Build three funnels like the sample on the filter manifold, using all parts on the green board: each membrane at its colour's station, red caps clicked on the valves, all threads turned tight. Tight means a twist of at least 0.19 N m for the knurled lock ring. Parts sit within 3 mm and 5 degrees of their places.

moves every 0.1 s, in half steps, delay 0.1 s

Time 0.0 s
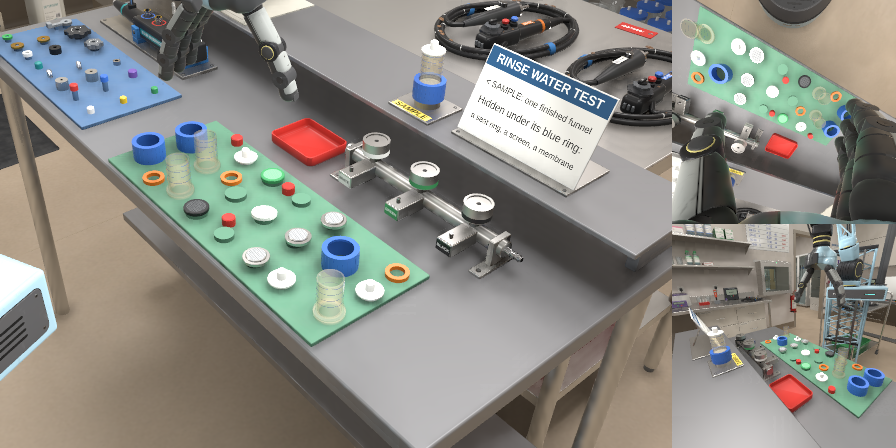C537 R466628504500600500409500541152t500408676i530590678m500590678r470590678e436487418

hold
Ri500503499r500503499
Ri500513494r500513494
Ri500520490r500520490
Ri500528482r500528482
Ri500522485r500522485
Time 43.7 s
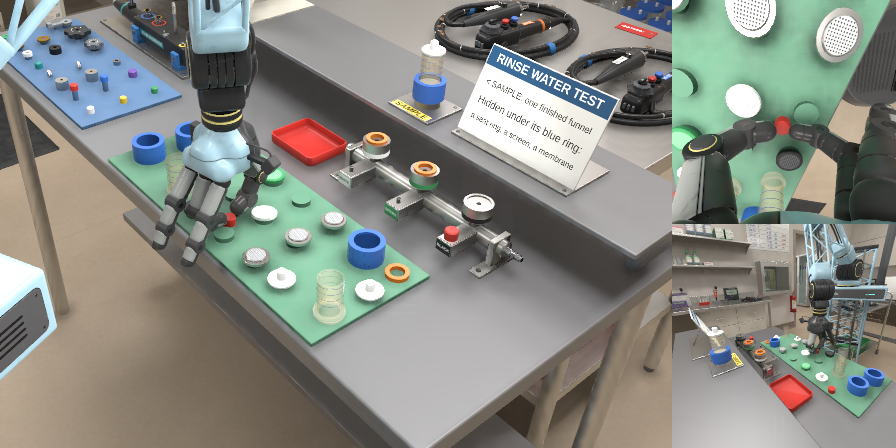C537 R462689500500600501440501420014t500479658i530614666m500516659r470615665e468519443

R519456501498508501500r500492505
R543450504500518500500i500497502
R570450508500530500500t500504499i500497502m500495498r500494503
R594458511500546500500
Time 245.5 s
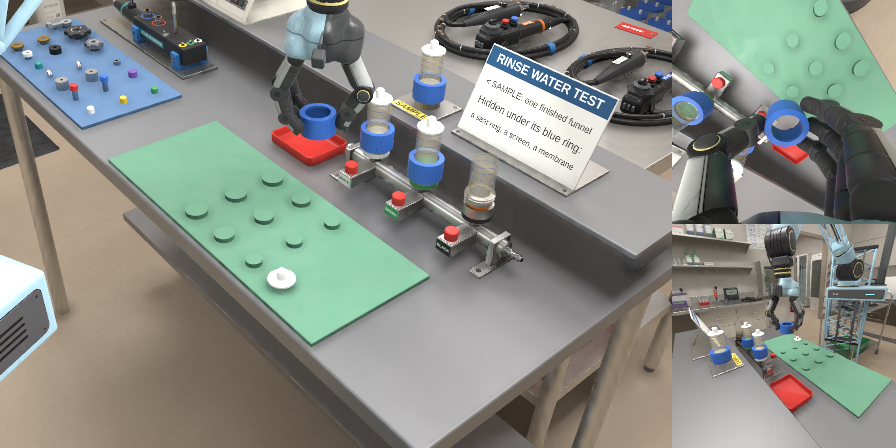C537 R501650517497600501401497511051t500465676i530529677m500539679r470529678e468511431

R612472459500466500500
R612472459500468500500
R613474458500468500500
R610474460499468498500
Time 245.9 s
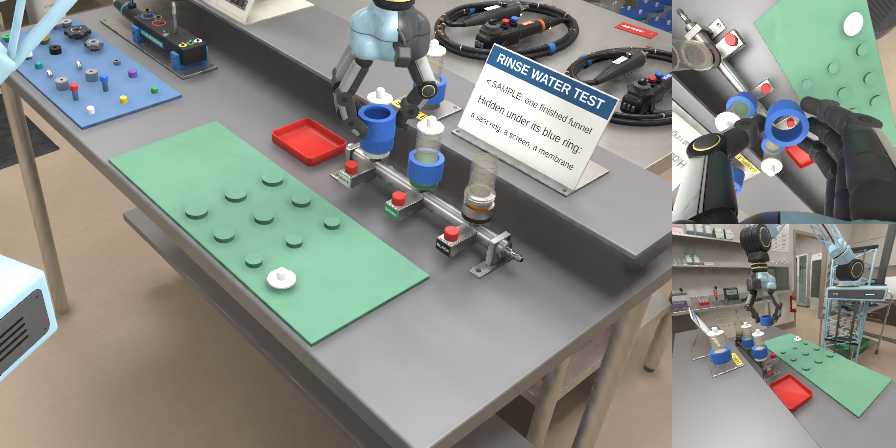C537 R523645508497600500401497488051t500465676i530529677m500539679r470529678e478515421

R612478459500470500500
R611482461502474499500
R608490460502478499500
R595496465499482498500
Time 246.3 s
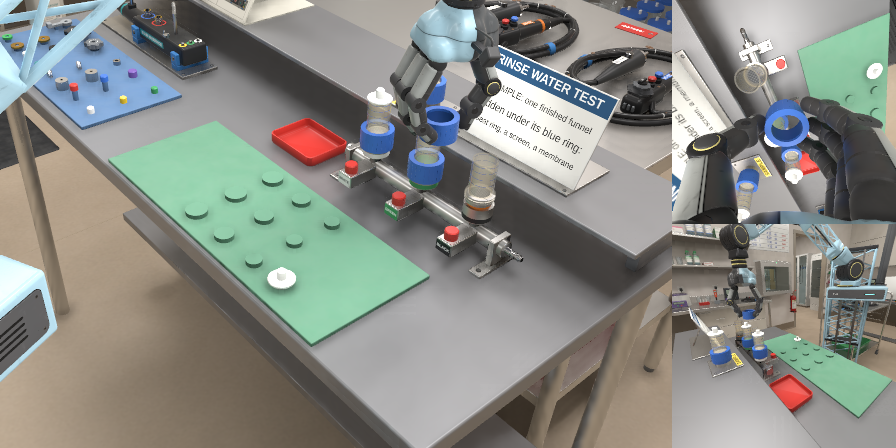C537 R545640499497600500405497468051t500465676i530529677m500539679r470529678e487521414

R575504471499486498500
R553510481499490498500
R528516489
R512524496
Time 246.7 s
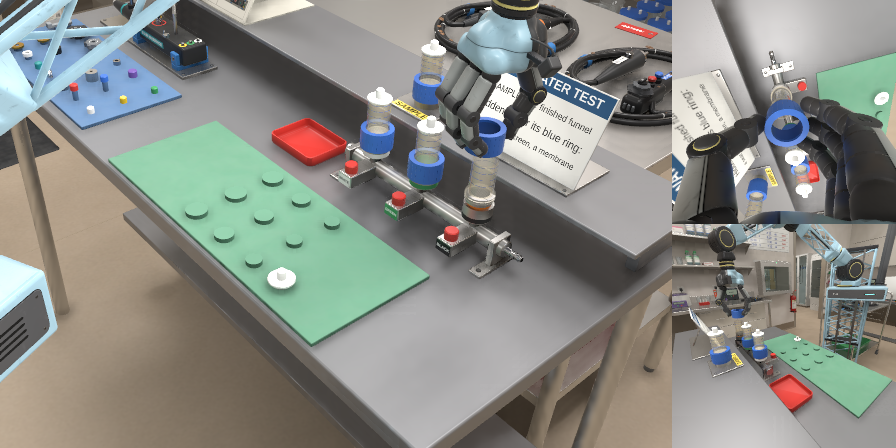C537 R559641494497600499409497459051t500465676i530529677m500539679r470529678e493527411

R503530501
R500534500
R500534500
R497530499
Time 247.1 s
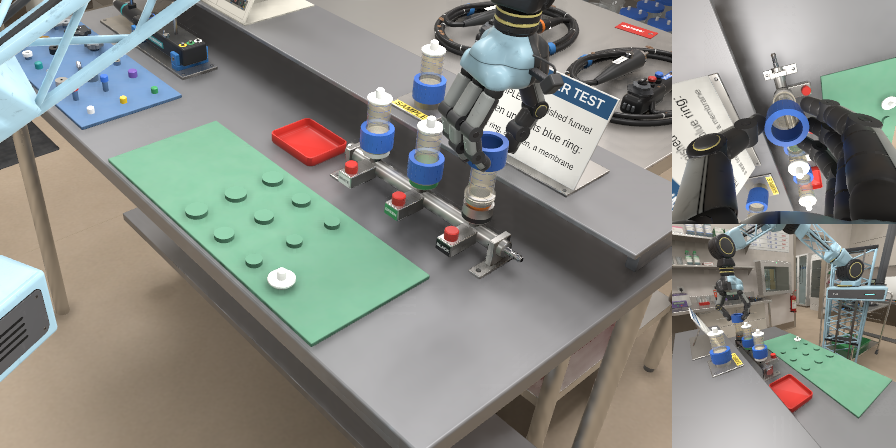C537 R560648493498600499409497459051t500465676i530529677m500539679r470529678e495530412

R498520501
R498512501
R500504500
R500500500
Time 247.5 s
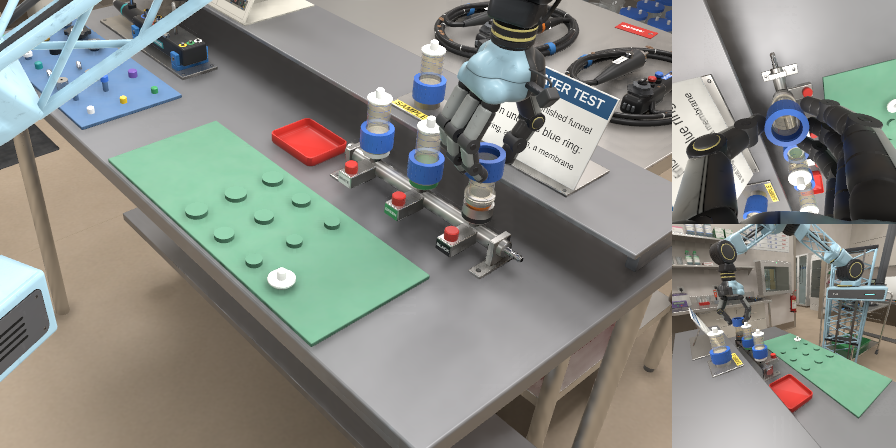C537 R560652493498600499409497459051t500465676i530529677m500539679r470529678e496532413

hold
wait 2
R500502500499500503500
R503504501498500508500
R503506501
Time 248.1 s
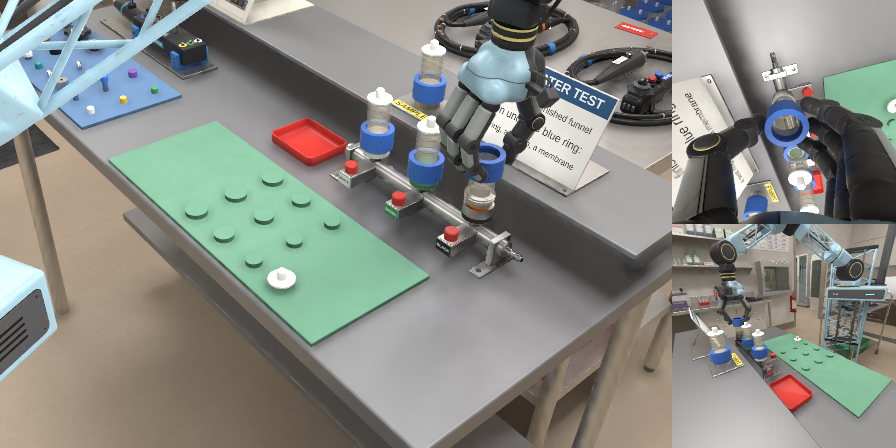C537 R560652493497600499409497459051t500465676i530529677m500539679r470529678e496533413

R501508502
R498506501
R498506501t500507499m500486497
R500506500
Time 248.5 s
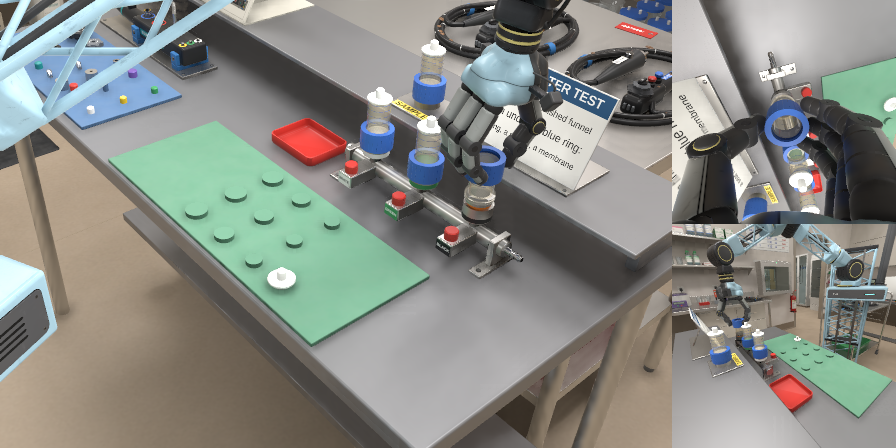C537 R560653494494600498409494459051t500465676i530529677m500539679r470529678e498535414

R500506500
R500504500
hold
R500502500
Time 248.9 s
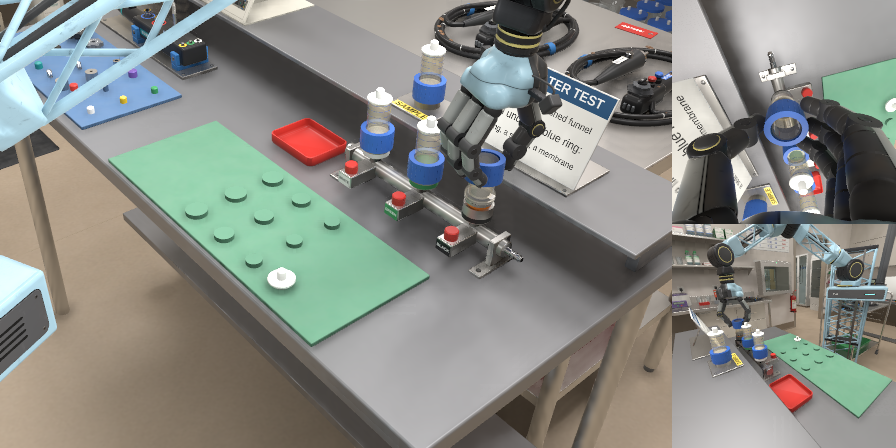C537 R560654494494600498409494459051t500464676i530529677m500539678r470529678e498536414

hold
hold
R500496500
R500490500
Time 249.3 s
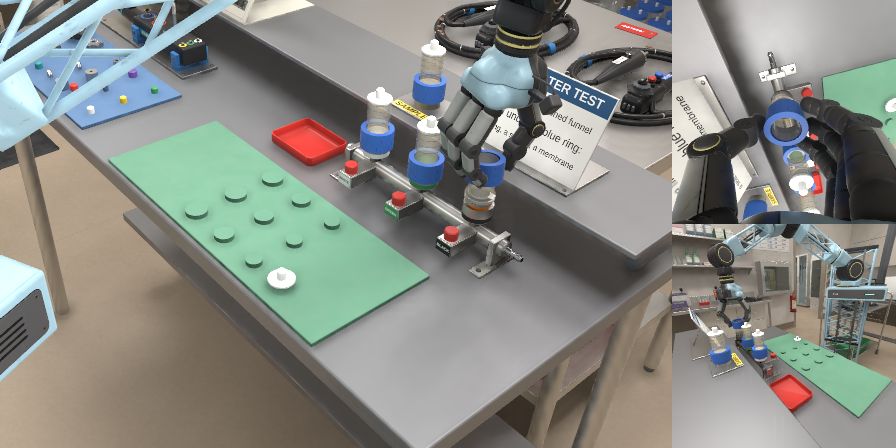C537 R560654494494600498409494459051t500464676i530529677m500539678r470529678e498536414

R500488500
R500490500
hold
hold
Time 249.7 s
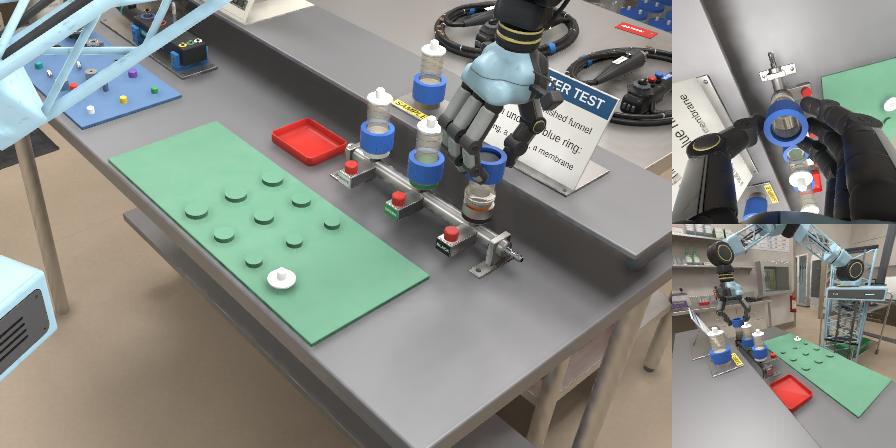C537 R560652494494600498409494459052t500464676i530529677m500539678r470529678e497535413

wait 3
R497500499504500498500
R496502497504500495500
R498502496
R499504498
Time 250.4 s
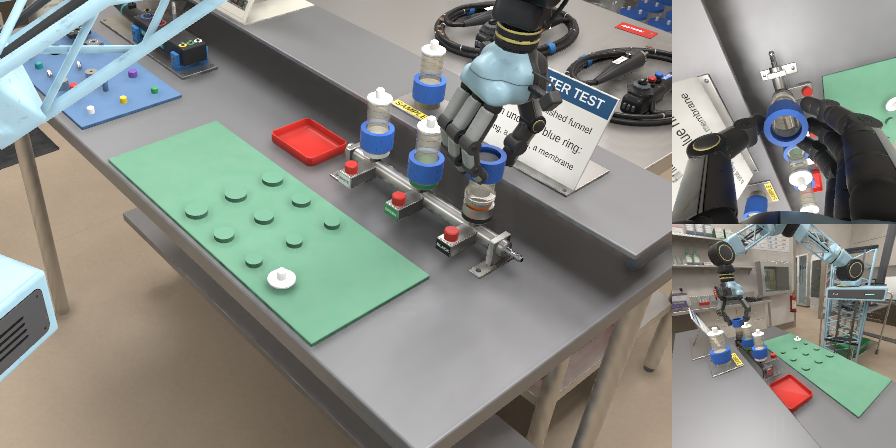C537 R560652494496600500409496459052t500464676i530529677m500539678r470529678e497534412

R501506502
R500506500
R500506500
R499506498
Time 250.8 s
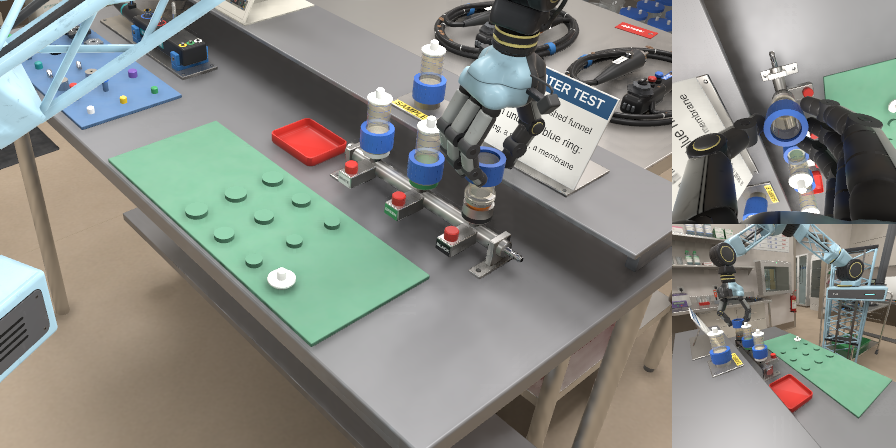C537 R560653493496600500409496459052t500464676i530529677m500539678r470529678e497534412

hold
hold
hold
R501510502500496500500
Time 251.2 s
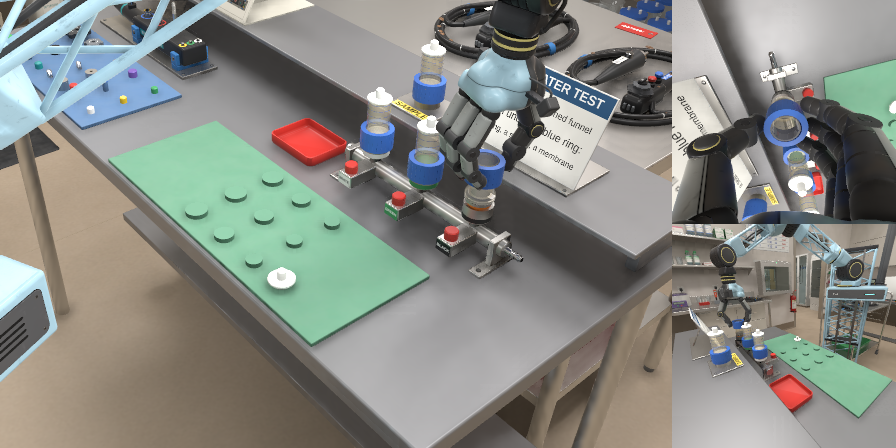C537 R560654493496600500409496459052t500464676i530529677m500539678r470529678e497534412

R501520502500490500500
R500540500500480500500
R500550500500472500500
R500550500500468500500
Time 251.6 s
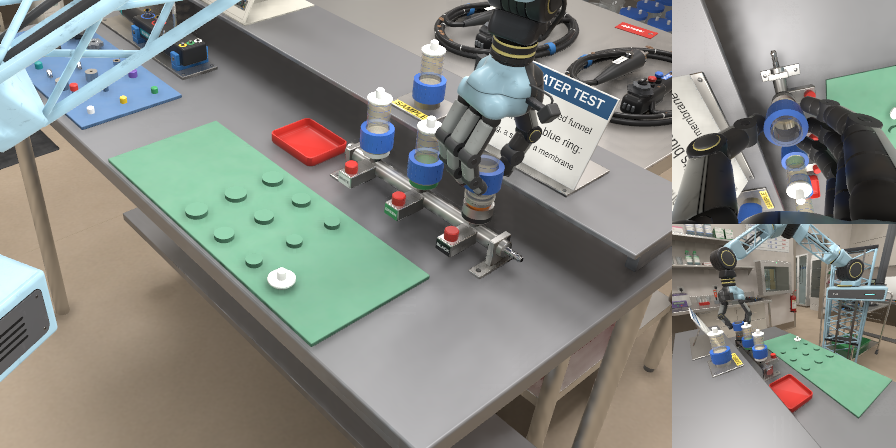C537 R560658494496600499412496453052t500464676i530529677m500539678r470529678e499537413

R500536500500470500500
R500520500500478500500
R497510499500486500500
R500504500500492500500
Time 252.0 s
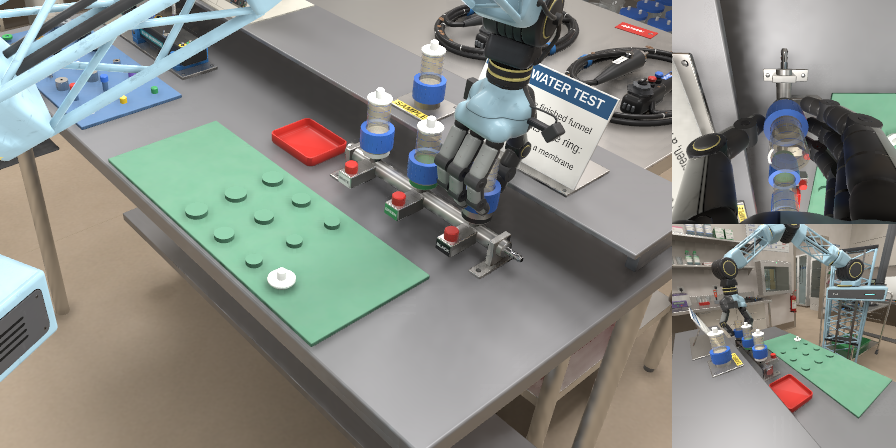C537 R560666493496600498423496436052t500464676i530529677m500539678r470529678e502542413

hold
hold
R500500500500530500500t500511497i500499499r500498499
R499500498500562500500t500513497i500497499m500485497r500497499
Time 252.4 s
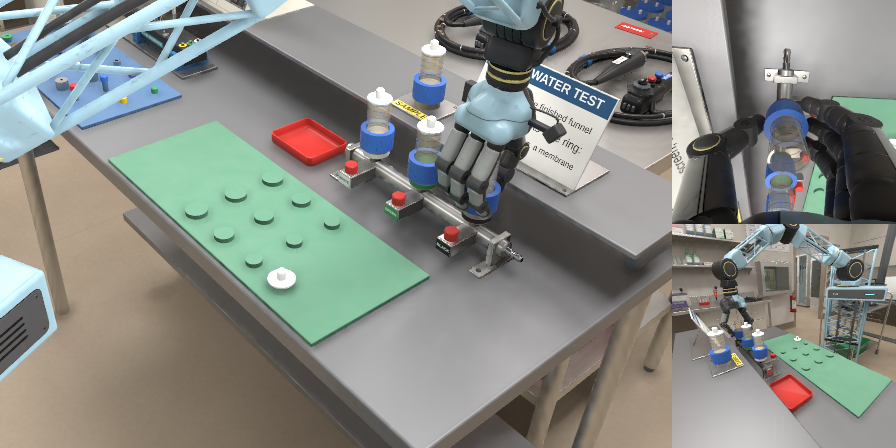C537 R560666493496600498425496434051t500464676i530529677m500539678r470529678e502542413

R499500498500586500500t500514497
R499500498500598500500i500497500m500484497r500497500
R499500498500604500500
R496500497500604500500
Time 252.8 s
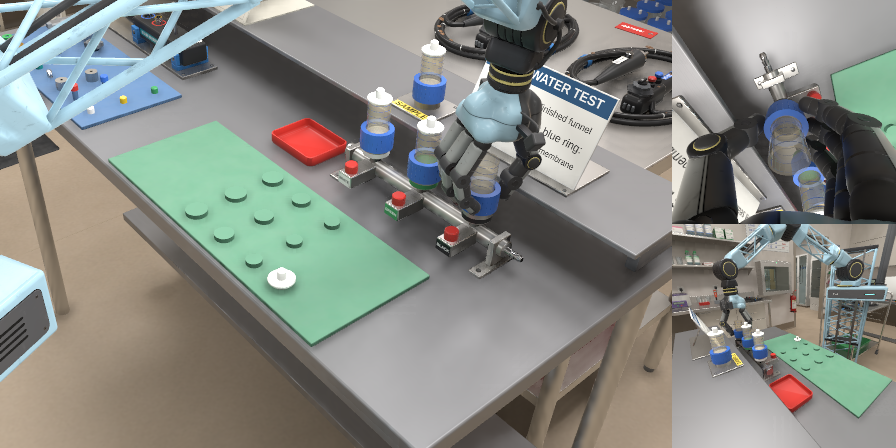C537 R560666493496600501402496480051t500464676i530527676m500539678r470527677e499539416

R496500497498604501500
R496500497498604501500
R496500500500604500500
R495500498500602500500
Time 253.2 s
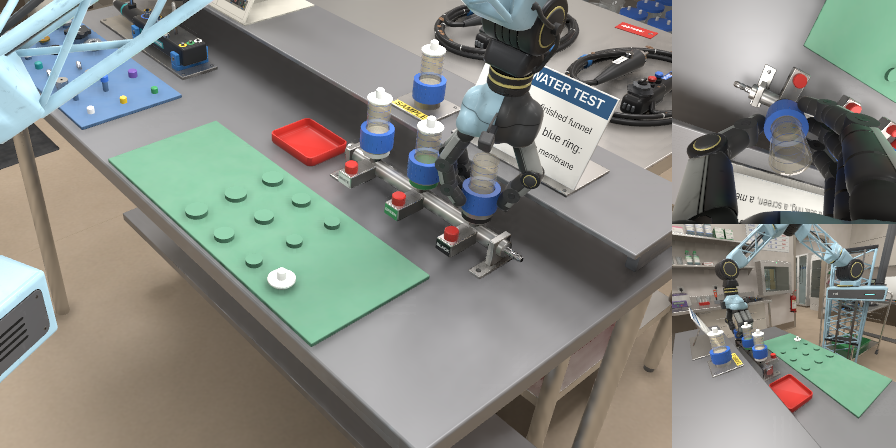C537 R560667493497600503414496550051t500464676i530526677m500539679r470525677e494535421

R496500500500602500500
R496500500498604501500
R494500501500604500500
R495500503499604498500
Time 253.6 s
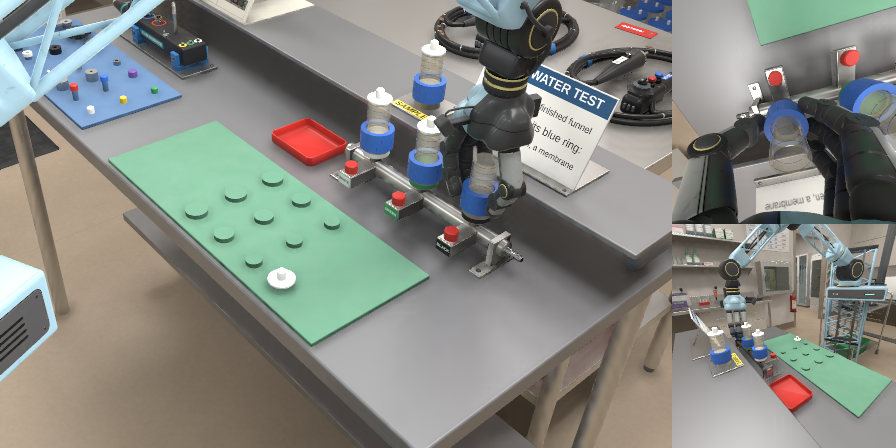C537 R560667492500600505468495595051t500464676i530526677m500539679r470525677e488531427

R495500503499602498500
R495500503498602501500
R496500505500604500500
R496500505500604500500
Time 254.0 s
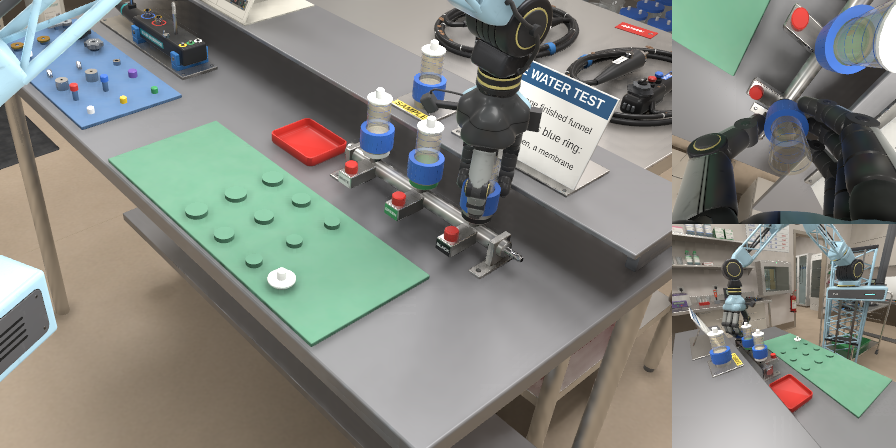C537 R559667492503600504539496592051t500465676i530526677m500539679r470525677e481529436

R496500505500604500500
R498500505498602501500
R498500505498602501500
R498500505497604499500
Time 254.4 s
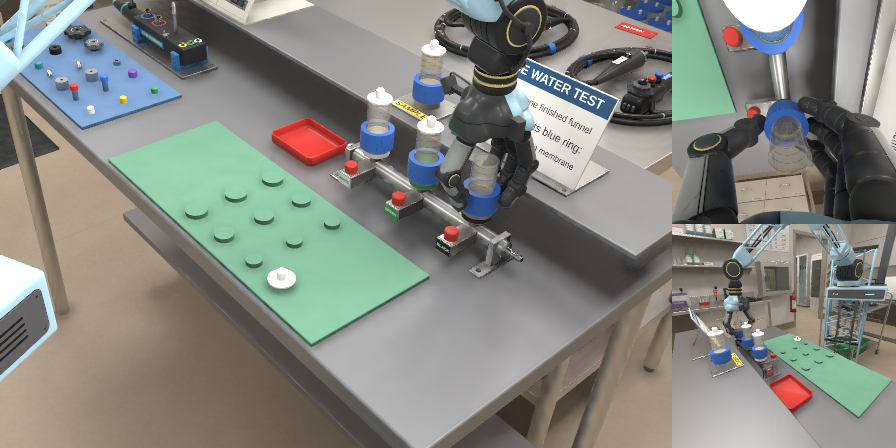C537 R559667493504600501590496543051t500465676i530526677m500539679r470525677e475530446

R498500505499604498500
R500500504500602500500
R500500504500600500500
R502500504500600500500m500482496
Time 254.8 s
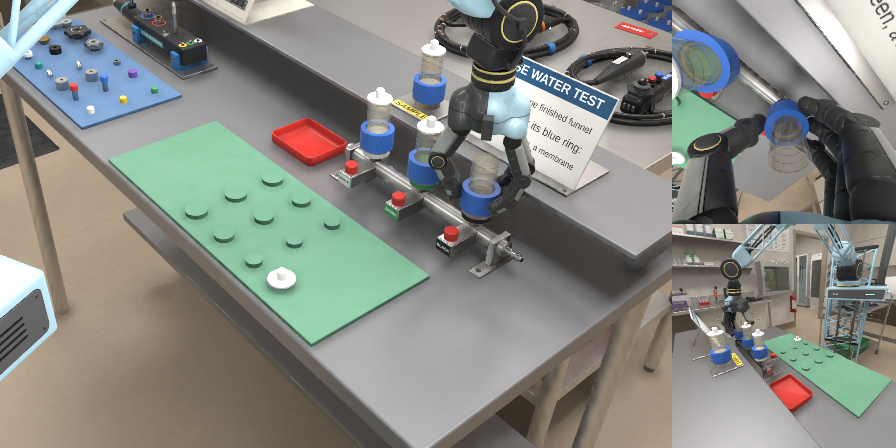C537 R559667493504600498596496473051t500465676i530526677m500539679r470526677e469533455

R502500504498600501500
R502500504500598500500
R504500503500598500500
R503500501500598500500
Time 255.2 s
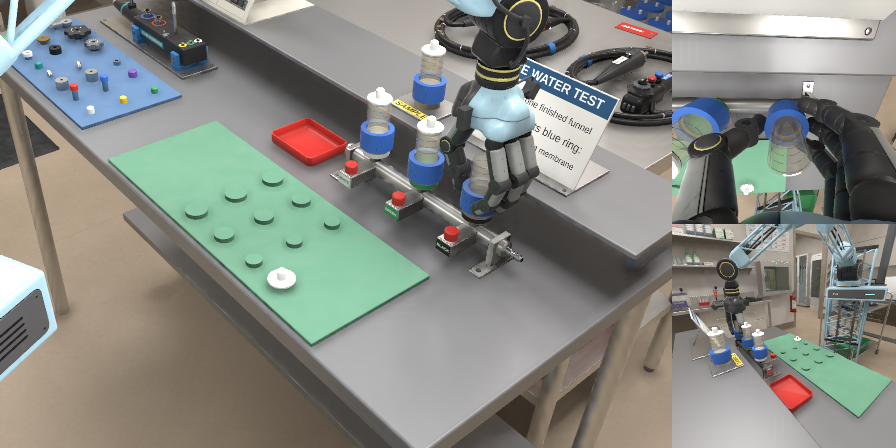C537 R559667494501600496557496418051t500465676i530526677m500539679r470526677e465538462

R503500501500598500500
R502500499500598500500
R502500499500598500500
R502500499500598500500
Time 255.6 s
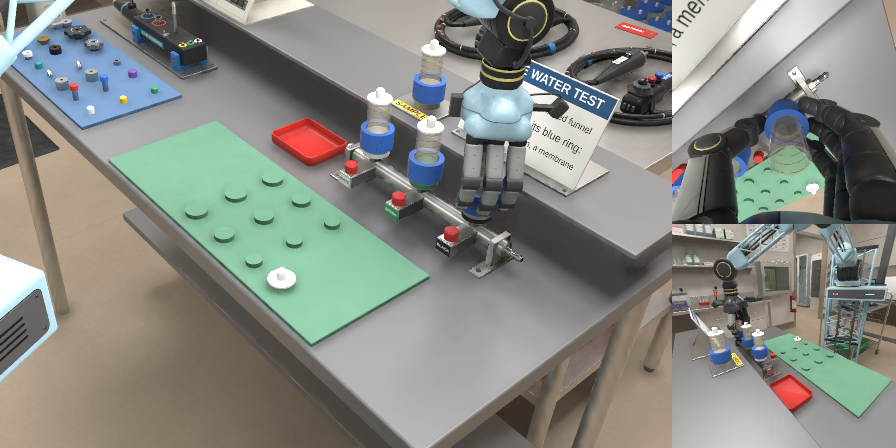C537 R559667494498600496492496400051t500465676i530526677m500539679r470526677e463543467

R502500499500598500500
R501500497500598500500
R501500497500592500500
R499500498500580500500
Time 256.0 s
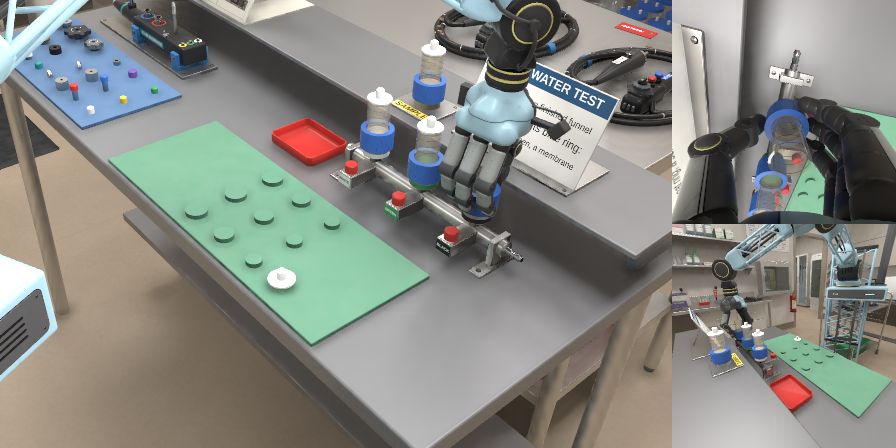C537 R560667494496600498431496428051t500465676i530526677m500539679r470526677e461548471

R499500498500558500500t500507499m500490499
R497498499500530500500t500501500m500499500
Rt500499500i500501500m500501500r500501500
R498498501
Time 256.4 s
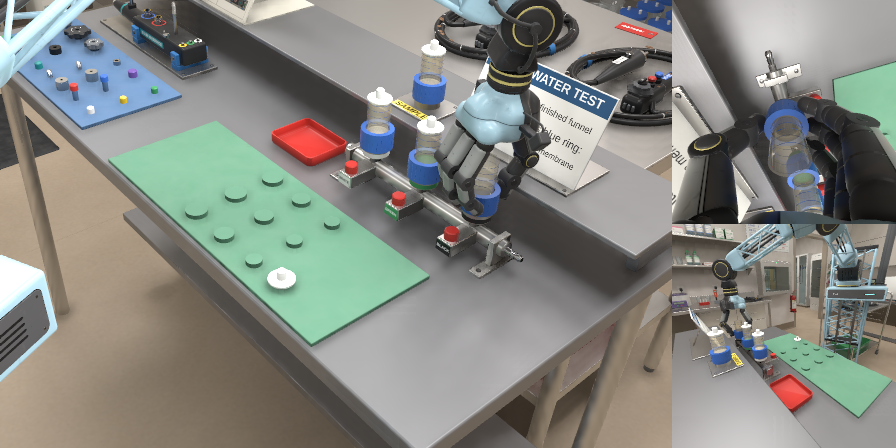C537 R560667493496600500407496463052t500464677i530526677m500539679r470525677e460550473

Rt500500499i500502500m500501500r500502500
Rt500500499i500502500m500501500r500502500
Rt500496500i500505500m500505500r500505500
Rt500492500i500512501m500507500r500513501
Rt500491500i500513501r500514501
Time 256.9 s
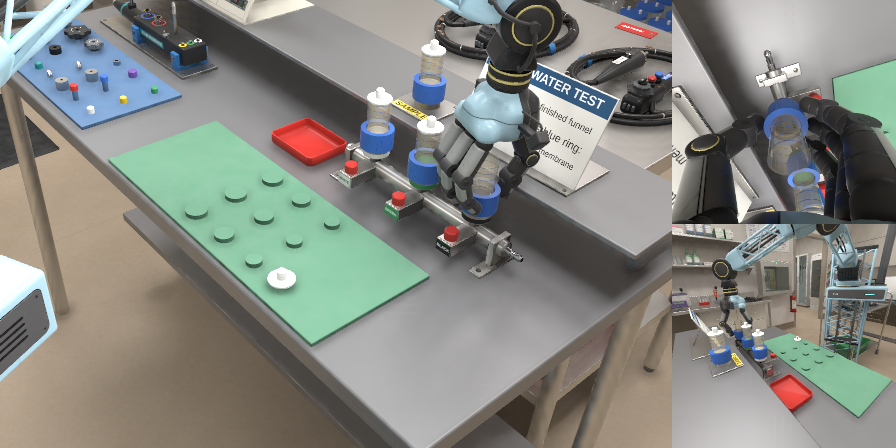C537 R560667493496600500407496463057t500462676i530528677m500542679r470528677e460550473

Rt500495500i500511501m500503499
R500500500500492500500m500500499
R500500500500466500500m500498499
R500500500500438500500m500498500
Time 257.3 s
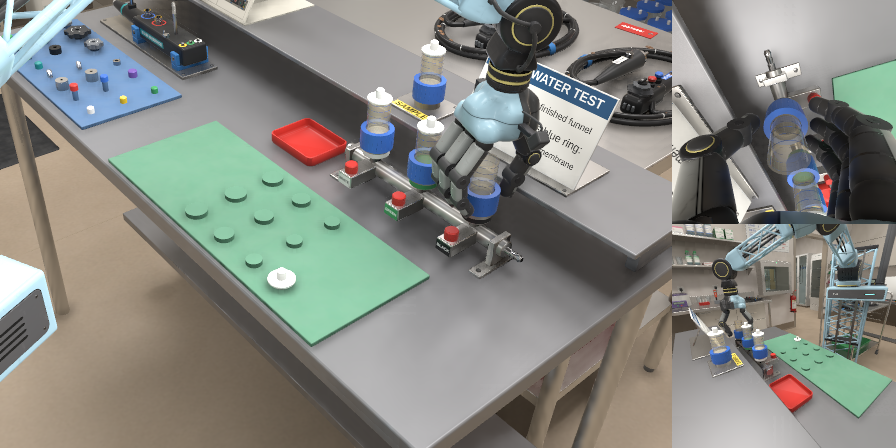C537 R560667493496600500408496462069t500455676i530541678m500547678r470541678e460549473

R498500501500416500500m500497500r500501500e508486489
R497500504502404499500m500497500
R496500502502400499500
R499500498502400499500
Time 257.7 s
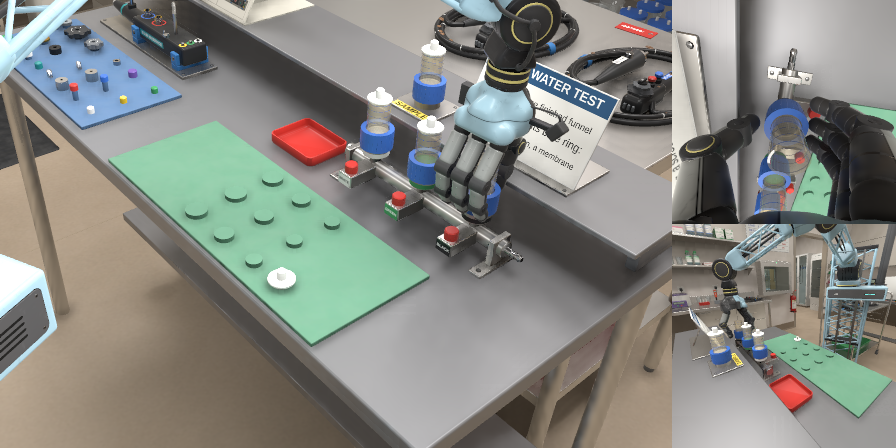C537 R559667494496600498440496420066t500455676i530542678m500544678r470542678e461547471

R497498499500400500500
R498500501500400500500
R496500500500402500500
R497498499502402499500
